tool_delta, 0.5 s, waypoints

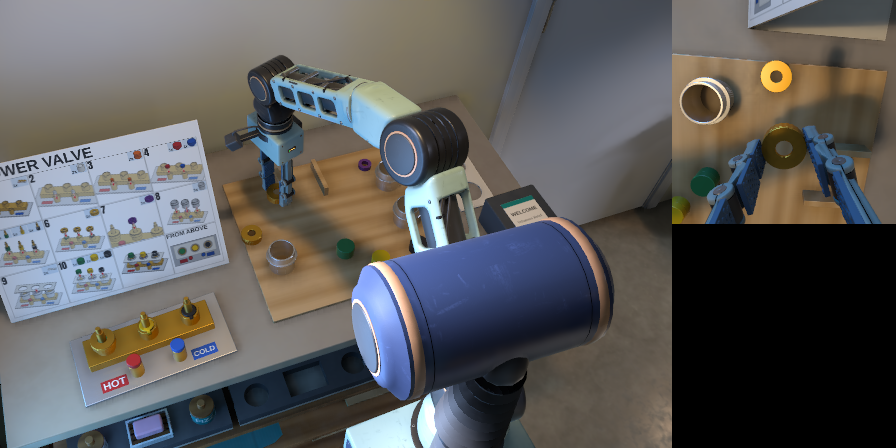R -65 1065 908, 0 100 1, -65 -1 76, 42. Base. Camera 1193, 4 79 61, 100 -5 0

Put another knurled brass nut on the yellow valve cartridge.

R680467475500501434490 B500500500
